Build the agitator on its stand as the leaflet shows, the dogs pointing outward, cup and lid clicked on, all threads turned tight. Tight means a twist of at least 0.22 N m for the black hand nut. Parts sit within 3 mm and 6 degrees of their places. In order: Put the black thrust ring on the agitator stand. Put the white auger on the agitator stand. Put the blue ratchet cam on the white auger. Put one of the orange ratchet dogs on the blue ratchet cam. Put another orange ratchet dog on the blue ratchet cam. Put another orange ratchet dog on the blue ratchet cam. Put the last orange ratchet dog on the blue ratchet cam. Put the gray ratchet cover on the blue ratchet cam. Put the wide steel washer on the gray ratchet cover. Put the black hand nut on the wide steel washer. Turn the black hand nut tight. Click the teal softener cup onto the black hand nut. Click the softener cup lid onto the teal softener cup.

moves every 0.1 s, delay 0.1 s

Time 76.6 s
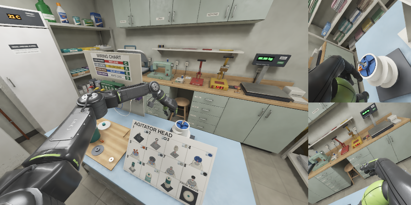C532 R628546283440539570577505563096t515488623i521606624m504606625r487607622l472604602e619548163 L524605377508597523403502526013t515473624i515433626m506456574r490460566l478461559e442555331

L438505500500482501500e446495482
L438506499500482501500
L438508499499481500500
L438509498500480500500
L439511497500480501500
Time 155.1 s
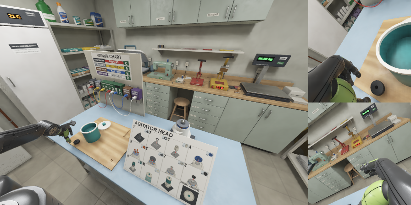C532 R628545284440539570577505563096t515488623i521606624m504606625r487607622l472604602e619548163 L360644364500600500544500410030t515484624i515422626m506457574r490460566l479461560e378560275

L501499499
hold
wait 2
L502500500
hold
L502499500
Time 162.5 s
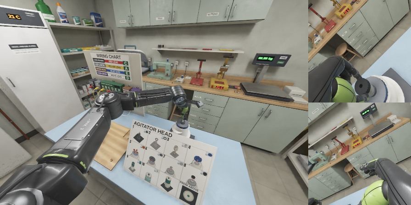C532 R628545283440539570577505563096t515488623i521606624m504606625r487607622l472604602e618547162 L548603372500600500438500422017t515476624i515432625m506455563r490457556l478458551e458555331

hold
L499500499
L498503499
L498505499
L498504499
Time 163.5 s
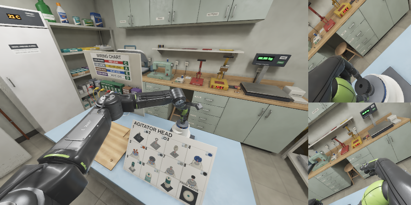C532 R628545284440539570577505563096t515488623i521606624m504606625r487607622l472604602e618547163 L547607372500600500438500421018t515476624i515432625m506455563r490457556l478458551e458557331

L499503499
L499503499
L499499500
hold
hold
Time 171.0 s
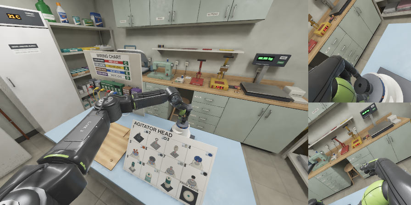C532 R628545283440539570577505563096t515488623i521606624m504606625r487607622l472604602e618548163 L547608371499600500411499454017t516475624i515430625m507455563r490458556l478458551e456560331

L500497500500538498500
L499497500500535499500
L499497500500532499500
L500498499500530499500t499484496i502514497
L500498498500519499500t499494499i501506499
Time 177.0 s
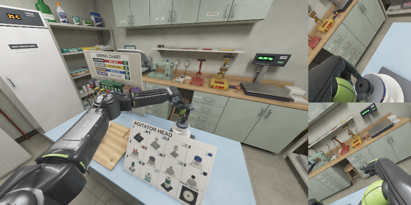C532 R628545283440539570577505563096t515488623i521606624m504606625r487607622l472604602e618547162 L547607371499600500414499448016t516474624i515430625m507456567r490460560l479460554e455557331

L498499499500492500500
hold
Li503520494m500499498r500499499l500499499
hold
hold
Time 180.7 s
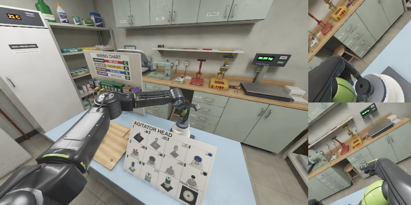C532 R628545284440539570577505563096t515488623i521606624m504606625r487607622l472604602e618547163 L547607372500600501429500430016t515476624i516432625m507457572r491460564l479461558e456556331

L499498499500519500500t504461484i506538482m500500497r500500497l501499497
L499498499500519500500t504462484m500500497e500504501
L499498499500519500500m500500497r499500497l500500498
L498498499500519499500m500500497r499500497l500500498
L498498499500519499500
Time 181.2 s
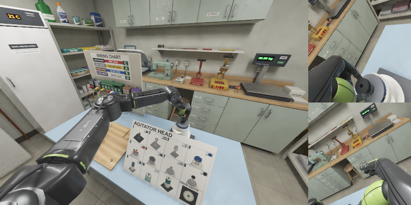C532 R628545283440539570577505563096t515488623i521606624m504606625r487607622l472604602e618547162 L547607371500600500409500458016t515475624i516432625m507457567r490460560l479460554e456559331

L498498499500519500500m500500497r500499498l500499498
L498498499500519500500
L498499499500519500500
L498499499500518500500m500499498r500499499l500499499
L498498499500511500500
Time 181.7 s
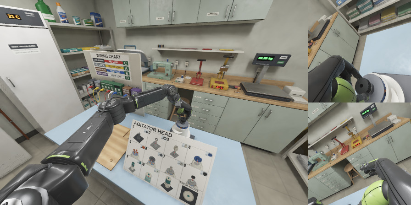C532 R628545283440539570577505563096t515488623i521606624m504606625r487607622l472604602e618547162 L547607371500600500400500491016t515475624i516432625m507456564r490459557l478459552e460563331

hold
Lm500499500r500499499
hold
Lt503471490i504530489
Lt501490498i501511498
Lt500501500i500499500m500501500r500501501
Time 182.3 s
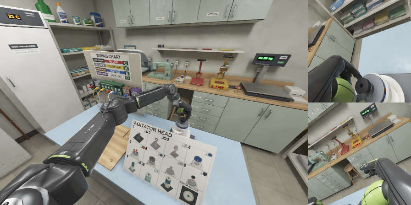C532 R628545283440539570577505563096t515488623i521606624m504606625r487607622l472604602e618547162 L547607372500600500400500494017t515475624i517431626m507455563r490458556l478458551e461563331

Lt500503500i499497500
Lt500505499i500496499
L499499499t501509499i500492499m500501505r500501502l500501501
Lt500506500m500501507r500501506l501502505
Lt500502501i499498500m500500508
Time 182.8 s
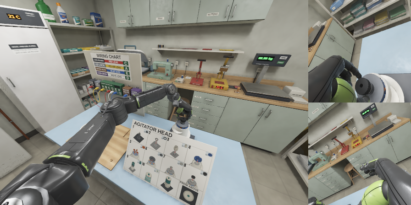C532 R628545283440539570577505563096t515488623i521606624m504606625r487607622l472604602e618547162 L547607371500600500400500495028t515483624i516424625m507457566r490460558l478459552e461563331

L498499499500498500500m500500506l500501503
L498499500500484500500r500500502l500500502e489491501
L498499500501469500500r500500502
L498498499501462500500m500500501r500500502l500500502
L499498499500461500500r500500502l500500502e496489500
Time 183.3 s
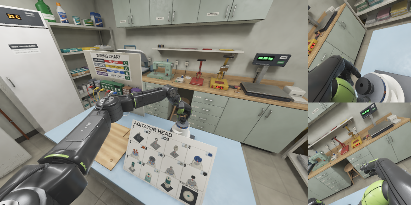C532 R628545283440539570577505563096t515488623i521606624m504606625r487607622l472604602e618547162 L547607372499600501406499465028t515483625i515424625m507457573r490460564l479461557e457559331

L500499499499459499500
L500500499499456499500
L500498499500454500500
L499499499500453500500
L499499499500452500500
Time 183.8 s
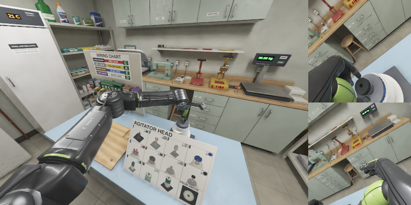C532 R628545284440539570577505563096t515488623i521606624m504606625r487607622l472604602e618547163 L547607372500600500467500406028t515483625i515424625m507457574r490460566l478461559e464553331

L498500499500452500500e542495491
L499500499500452500500
L499499499499452501500
L498500498499458501500
L498501497499476501500
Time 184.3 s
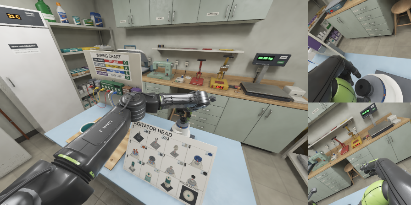C532 R628545284440539570577505563096t515488623i521606624m504606625r487607622l472604602e618547163 L547606372500600501543501410028t515483625i515424625m507457574r490460566l478461559e482553326

L498500498499492500500
hold
hold
L498499499500500500500
Lt500497500i500502500
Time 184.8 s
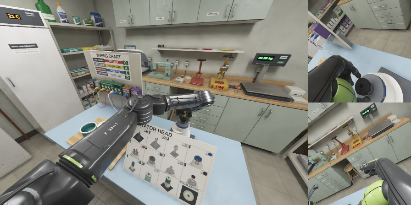C532 R628545284440539570577505563096t515488623i521606624m504606625r487607622l472604602e618547163 L547607372500600500555500416028t515483625i515424625m507457574r490460566l478461559e489554323

L500499499t500494500i500505500
L500498500
L499497500t500495500i500505500
Lt500495500i500505500
L498498499500516500500t500495500i500505500
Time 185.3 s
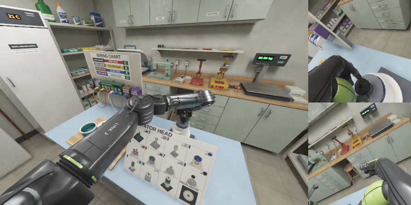C532 R628545284440539570577505563096t515488623i521606624m504606625r487607622l472604602e618547163 L547606372500600500555500416019t515477625i515429626m507457574r490460566l478461559e489554323

L498498500500537500500t500495499i501505499e462493516
L498498500500551499500t500489497i502513497m500500498r500499498l501500498
L498498500500555499500t501481494i503519494m500500497r500500497
L498498500500557499500t501479494i503519495m500500497l501500497e451501510
L499498500501557499500t501478494i503520495m500500497r500500497
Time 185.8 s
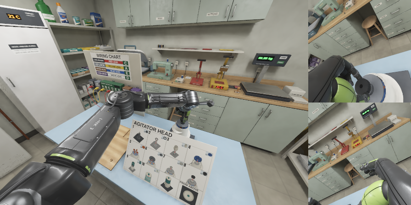C532 R628545284440539570577505563096t515488623i521606624m504606625r487607622l472604602e618547163 L547607372499600499471499404017t516476624i515431625m507457571r491460563l479461557e465553330

L499497500501552499500t500478494m500500497r500500497l500500498e469502503
L499497500500546499500m500500497l500500498
L499497501500541499500t500479494i503520494m500500497r499500497l500500498
L499497501500531499500
L499497500500521499500i502520494m500500497r500499497l500499498
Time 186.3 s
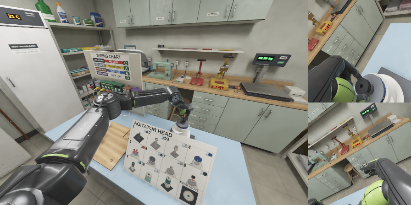C532 R628545284440539570577505563096t515488623i521606624m504606625r487607622l472604602e618547163 L547607371499600500414499450016t516475625i516431626m507457567r490460560l479460554e456556331

L499497500500515499500
L499497500500513499500
L498499499500498500500m500499498r500499499l500499499
hold
hold
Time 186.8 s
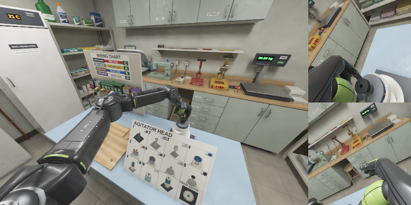C532 R628545283440539570577505563096t515488623i521606624m504606625r487607622l472604602e618547162 L547607371499600501407499463016t515475625i515431626m507456564r490459557l478459552e456559331

Lm500499499r499499499l500499499
hold
Lt501484496i502515496
Lt500495499i500505499r501500500l500501500
Lt500501500i500499500m500501501r501501501l500501501
Lt500503500i500497500
Lt500505500i500496500
Lt500508500i500493500m500501505r500501504l500500501
Lt500505500i500496500m500500506l501503503
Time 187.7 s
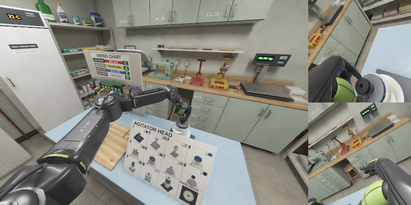C532 R628545284440539570577505563096t515488623i521606624m504606625r487607622l472604602e618547163 L547607371499600500407499462023t515479625i515427626m507456563r491459557l478459552e456559331

Lm500500506l501502505
L499499499500498500500m499500506r499499504l500500504
L499499499500486500500r499500504l500500502
L499499499500473500500m500500503r500500504l500500502
L499498499500467499500t500499500r500500502l501501503
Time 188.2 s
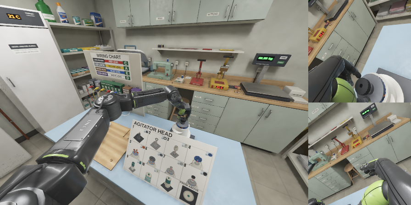C532 R628545283440539570577505563096t515488623i521606624m504606625r487607622l472604602e618547162 L547607371499600500417499445028t515483625i515423626m506457573r490460564l478461557e456556331

L499498499500468499500m500500501r500500502l501500502
L499498500500480500500r500500501
L499499500500492500500
L499499500
Le502497500
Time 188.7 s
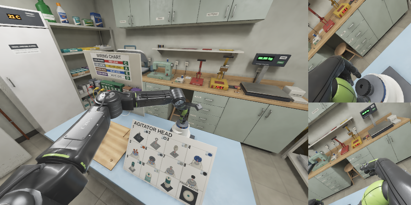C532 R628545284440539570577505563096t515488623i521606624m504606625r487607622l472604602e618547163 L547607372499600500437500422028t515483625i515423626m506457574r490460566l479461559e458554331

Re501500502 L498499499
hold
hold
hold
hold
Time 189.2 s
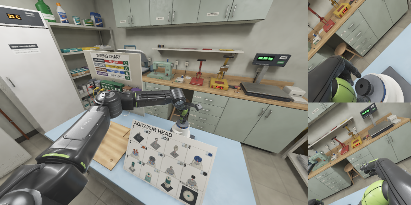C532 R628545283440539570577505563096t515488623i521606624m504606625r487607622l472604602e618547163 L547607371499600500437500422028t515483625i515423626m506457574r490460566l479461559e458554331

L498500500t500495500i500506500
L498501500
Lt500495500i500506500
Lt500495500i500506500
Lt500495500i500506500
L499499500500502500500t501493498i501508498
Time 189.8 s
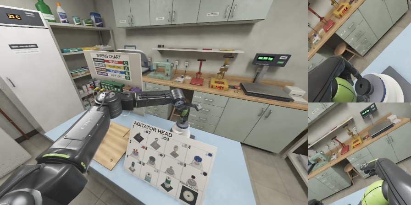C532 R628545284440539570577505563096t515488623i521606624m504606625r487607622l472604602e618547163 L547608372499600500437500422019t515477625i515430626m506457574r490460566l479461559e458554331

L499499500500508500500t502479494i503522493m500500498r500500497l500500498
L499499500500515500500t503465487i505534486m500500497
L499498499500518500500t503462484i506537483m500500497r500500497l501500497e496503500
L499498499500519499500t504461483i506537482m500500497r500500497
L499498499500519499500t505461484m500500497l501499498
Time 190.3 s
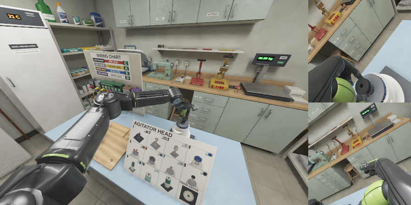C532 R628545284440539570577505563096t515488623i521606624m504606625r487607622l472604602e618547162 L547608372499600500424499435016t514475624i518432626m506457571r490460563l479461557e457555331

L498498499500519500500m500500497r500500497l500500498
L498498500500519500500m500500497r500500497l500500498
L498498500500519500500
L498498499501519500500i507537483m500500497r500499497l500499498
L498498499501519500500
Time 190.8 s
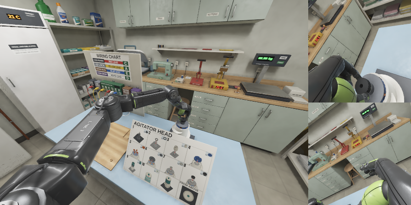C532 R628546283440539570577505563096t515488623i521606624m504606625r487607622l472604602e618547162 L547608372499600500406499465016t516475624i515432625m506457567r491460559l479461554e457559331

L498498499500519500500
L498498499500517499500m500499498r499499499l500499499
L498498499500511499500
hold
Lm500499499r500499499l500499499
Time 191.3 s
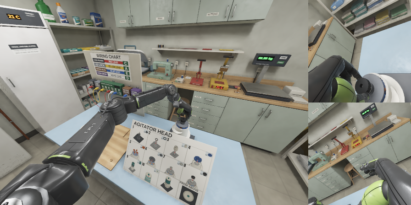C532 R628546283440539570577505563096t515488623i521606624m504606625r487607622l472604602e618547162 L547608371500600500400500494016t516475624i515432625m506456563r490458557l478459552e461563331

L498498499500500500500
Lt502470489i505529488
Lt500490498i501511498m500501500l500501500
Lt500501500i499499500r500501501l500501501
Lt501503500i499497500
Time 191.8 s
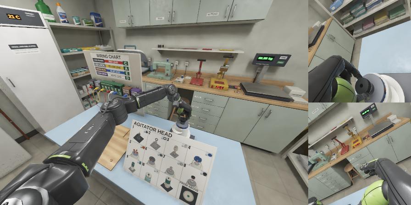C532 R628546283440539570577505563096t515488623i521606624m504606625r487607622l472604602e618547162 L547608372499600500400499495017t515475624i516432626m506455562r490457556l478458551e461563331

Lt501505500i500496500
Lt500509499i500492499m500501505r500501504l500500501
Lt500506500m500502507l501503503
Lt499502500i500497500m500501507l501502505
L499499499500497500500i500501500m500500506r500499504l501501503e499497500
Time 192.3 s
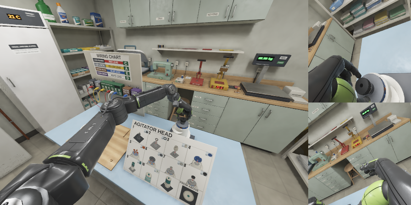C532 R628546283440539570577505563096t515488623i521606624m504606625r487607622l472604602e618547162 L547608372500600500400500495029t516484624i515422625m506457568r490459560l478461554e461563331

L499499499500484500500m500499505r500500504l501500502e492491502
L498499500500469500500t500499500r500500503l500500502
L498499499500462500500r500500502l500500502
L499498499500461500500r500500502l500500502
L499499499500460500500e505492500
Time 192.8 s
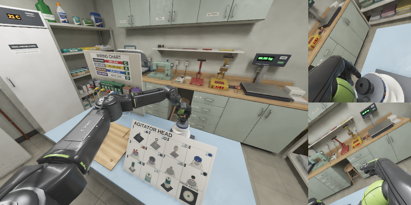C532 R628546283440539570577505563096t515488623i521606624m504606625r487607622l472604602e618547162 L547608372499600500412499452028t515483624i515424625m506457574r490459565l478461558e456556331

L499499499500456500500r500501501l500500501
L500500499500453499500
L500499499500453500500
L499499499500452500500
L498499499500452500500
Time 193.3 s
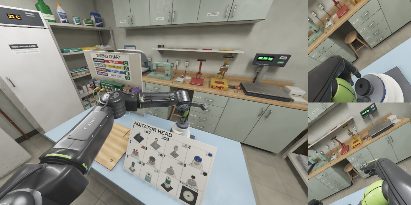C532 R628546284440539570577505563096t515488623i521606624m504606625r487607622l472604602e618547163 L547608372499600500466500406028t515483624i515424625m506457574r490460566l478461559e464554331

L498500499500452501500e548499487
L498501499499452501500
L499500498500458501500e549500480
L499500497499475500500
L498498498500491500500
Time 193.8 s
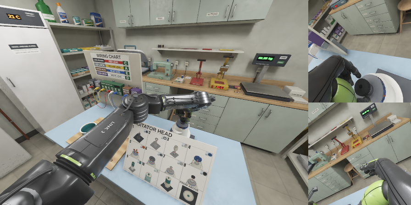C532 R628545284440539570577505563096t515488623i521606624m504606625r487607622l472604602e618547163 L547608372499600501548501412028t515483624i515424625m506457574r490460566l478461559e486554324

hold
hold
hold
L499498499t500498500i500502500
L500497500t500495500i500504500
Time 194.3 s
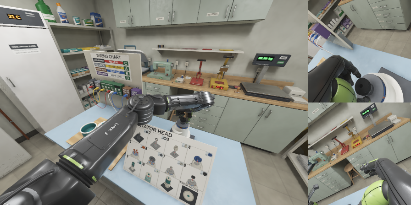C532 R628545284440539570577505563096t515488623i521606624m504606625r487607622l472604602e618547162 L547608372499600501555501416028t515483624i515424625m506457574r490460566l478461559e489553323

Li500504500
L499498499500504500500t500496500i500504500
L498498499500520500500t500496500i500504500
L498498500500538500500t500496500i500504500
L497498500500546500500t500499500i500499500e454496516
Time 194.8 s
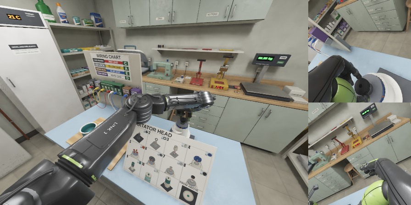C532 R628546284440539570577505563096t515488623i521606624m504606625r487607622l472604602e617547163 L547607372499600501544501410020t515477624i515428625m506457574r490460566l478461559e485553325

L497499500500548500500t499494499i501506499m500500499r500500499
L498499500500549499500t500486497i502513497m500500497r500500497l501499498e459500510
L499498500499549499500t500480494i502519495
L498498500500548500500m500500497r500500497l501499497
L498498500500546499500t500479494i502519494m500500497r500500497e477506502
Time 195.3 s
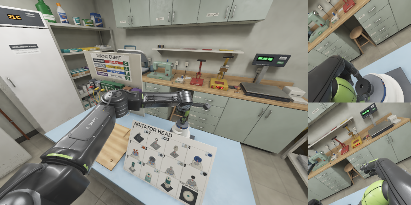C532 R628546284440539570577505563096t515488623i521606624m504606625r487607622l472604602e618547163 L547608372498600500459499409017t516476624i516431625m506457571r490460564l479460558e463553331

L498498500500543499500i503519495m500500497r500500497l500500498
L498497501500541499500t500480495m500500497r500500497l500500498
L498497501500535499500m500500497r500500497l500500498
L499498501500524499500
L499498500500516499500m500500497r500499498l500499498
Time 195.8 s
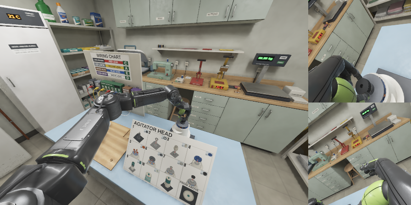C532 R628545283440539570577505563096t515488623i521606624m504606625r487607622l472604602e618547163 L547607372499600501406499466017t517475624i516431625m506456566r490460559l479460554e457559331

L498499499500498500500
hold
Lm500499499r499499498l500499498
hold
hold
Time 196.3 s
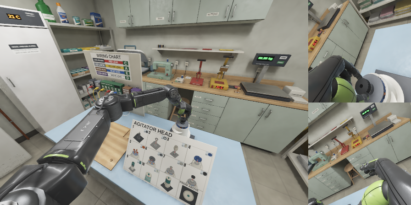C532 R628545284440539570577505563096t515488623i521606624m504606625r487607622l472604602e618547163 L547607371499600501405499467017t515475624i516431625m506456563r490459556l478458551e456559332

Lt502484496i501516496r500499500
Lt500494499i500506499
Lt500501500i500499500r500500501
Lt500503500i501497500r500501500l500500501
Lt500505500i501496500
Lt500507500i500494500m500501505r500501504l501502503
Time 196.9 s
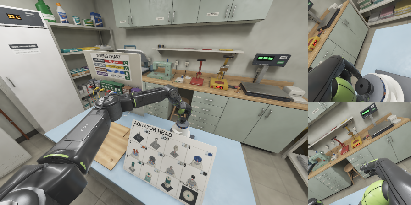C532 R628545284440539570577505563096t515488623i521606624m504606625r487607622l472604602e618547163 L547607372499600501405499467020t515477625i516429626m506455563r490458557l478458551e457559332

Lt500505500i499496500m500501507l500501503
Lt500502500m500501507l501502505
L500499499500498500500i499500500m500500506r500500505l500501503
L499499499500486500500l500500502
L499499499500472500500r500500504l500500502
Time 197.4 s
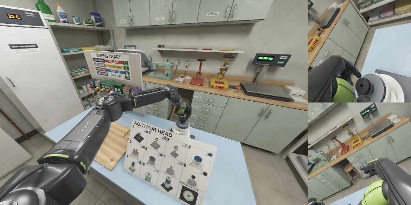C532 R628545283440539570577505563096t515488623i521606624m504606625r487607622l472604602e618547163 L547607372499600500407499464028t515483625i515424626m506457572r490460563l478461556e456558331

L498498499501464499500m500500501
L499498499501464499500
L499498500500476499500r500500501l501500501e509489499
hold
Ll500500501
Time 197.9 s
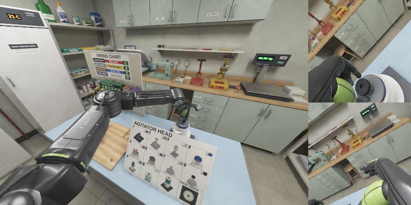C532 R628545284440539570577505563096t515488623i521606624m504606625r487607622l472604602e618547163 L547607372499600501437500423028t515483625i515424626m506457574r490460566l479461558e458552331

hold
hold
L499499499
Lt500495500i500505500
L499500499
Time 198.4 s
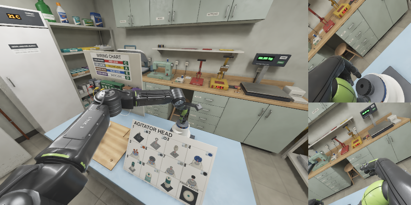C532 R628545284440539570577505563096t515488623i521606624m504606625r487607622l472604602e618547163 L547607372499600501437500422027t515483625i515424626m506457574r490460566l478461559e458552331

Lt500495500i500506500
L498500499t500495500i500506500
Li500506500
Lt500495499i500506499
L499499499500503500500t501481495i503520494m500500498r500500498l501500499
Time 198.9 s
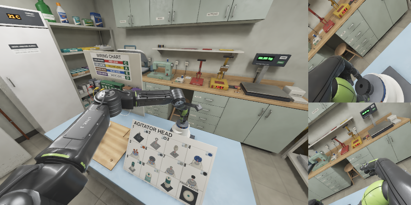C532 R628545284440539570577505563096t515488623i521606624m504606625r487607622l472604602e618547163 L547607371499600501437500423019t515477625i515430626m507457574r490460566l478461559e458552331

L499499499500511500500t503467488i505533486m500500497r500500497l501500497
L498499499500517500500t504462484i507537482m500500497r500500497
L499499499500519500500t504462484i505538482m500500497r500500497l501500498
L499499499500519500500m500500497r500500497l501500498
L498498500500518500500m500500497r500500497l500500498
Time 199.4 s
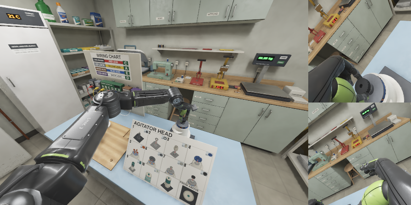C532 R628545283440539570577505563096t515488623i521606624m504606625r487607622l472604602e618547162 L547607371499600501422500437016t515475624i515432625m507457570r490460563l479460556e456554331

L498499500500518500500m500500497r500500497l500500498
L498499499500519500500
L498499499500519500500m500500497r500499497l500499498
L498499499500519500500
L498499499500519500500
